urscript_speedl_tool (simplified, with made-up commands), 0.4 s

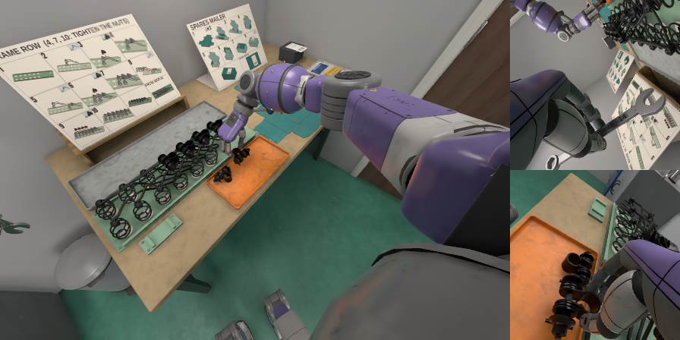R -71 495 434, 0 100 1, -74 0 -68, 21, tips 15 27 124, 24 65 125, 6 60 125, -10 40 61. L -509 319 122, -50 0 87, -87 -1 -50, 7, tips 14 -37 125, 22 -59 126, 4 -60 126, -10 -41 66. Base. Head -30 55. Camera 560, 0 82 58, 100 0 0

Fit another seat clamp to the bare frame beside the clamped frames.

right: speedl(in_tool([-0.041, 0.124, -0.171, 0.01, 0.00, 0.81]), a=5)
right: rq_move(240)
right: set_thumb([0.000, 0.000, 0.000])
right: set_index([0.000, 0.000, 0.000])
right: set_middle([0.000, 0.000, 0.000])
right: set_ring([0.000, 0.001, -0.004])
left: speedl(in_tool([0.000, 0.000, 0.000, 0.00, 0.00, 0.00]), a=5)
left: rq_move(255)
left: set_thumb([0.000, 0.000, 0.000])
left: set_index([0.000, 0.000, 0.000])
left: set_middle([0.000, 0.000, 0.000])
left: set_ring([0.000, 0.000, 0.000])
set_base([0.000, 0.000, 0.000])
set_head([0.00, 0.00])
